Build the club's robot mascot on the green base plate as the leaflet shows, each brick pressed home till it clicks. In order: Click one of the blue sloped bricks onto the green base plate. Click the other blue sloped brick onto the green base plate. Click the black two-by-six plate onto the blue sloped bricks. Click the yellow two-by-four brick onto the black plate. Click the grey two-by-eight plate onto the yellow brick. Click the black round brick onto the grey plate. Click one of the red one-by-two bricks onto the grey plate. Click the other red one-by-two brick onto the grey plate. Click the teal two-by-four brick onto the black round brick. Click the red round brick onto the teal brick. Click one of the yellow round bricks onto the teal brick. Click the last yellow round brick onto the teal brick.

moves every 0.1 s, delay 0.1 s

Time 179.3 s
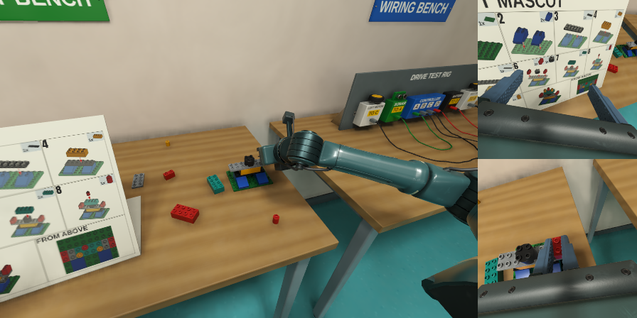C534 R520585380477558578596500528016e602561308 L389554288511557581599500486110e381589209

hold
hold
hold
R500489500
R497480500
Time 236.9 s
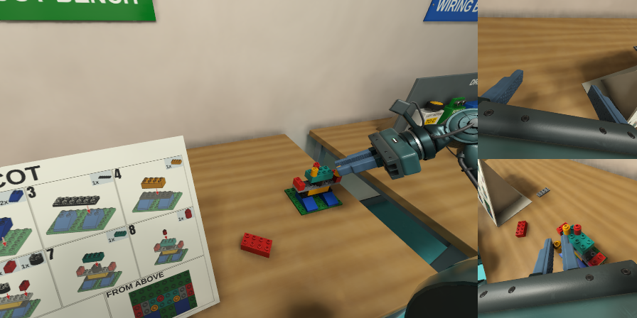C534 R556569344418554519523500597014e616581272 L346566274511557581599500486110e382584192

R503508519
R502507509
R500506503
hold
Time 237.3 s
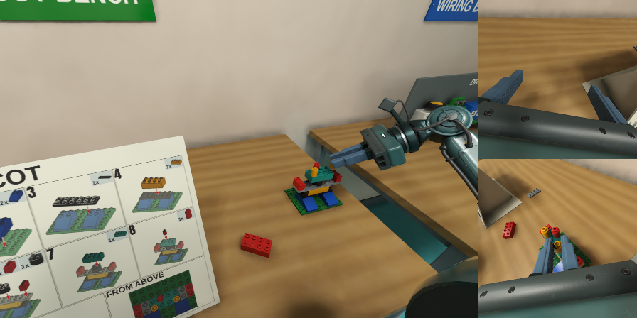C534 R558572352418554520523500597014e617578277 L346566274511557581599500486110e382584191

hold
hold
R500501499
R499503499
R498504500
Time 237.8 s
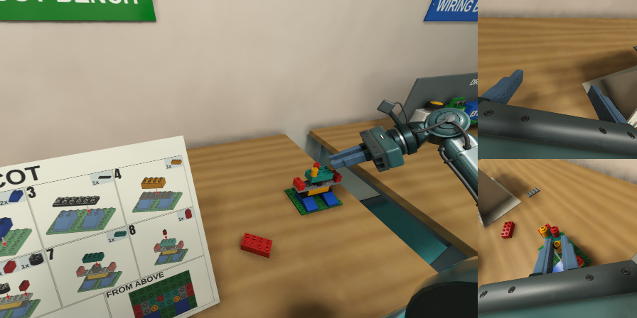C534 R558573352418554520523500597014e616578276 L346566274511557581599500486110e382584191

R498504500
R499503500
R500503500
hold
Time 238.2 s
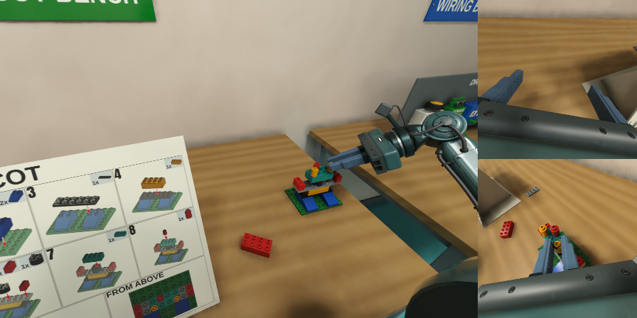C534 R557574352418554520523499597014e616579276 L346566274511557581599500486110e382584191

R500503500
hold
R500503500
R500503500
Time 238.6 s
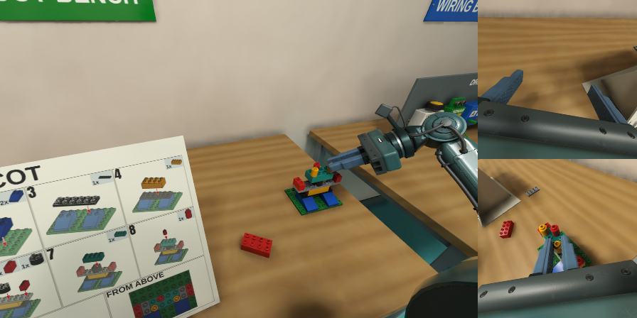C534 R557574352418554520523499597014e616579276 L346566274511557581599500486110e382584192

R500504500
hold
R500503500
hold
hold
R500500500500500500500
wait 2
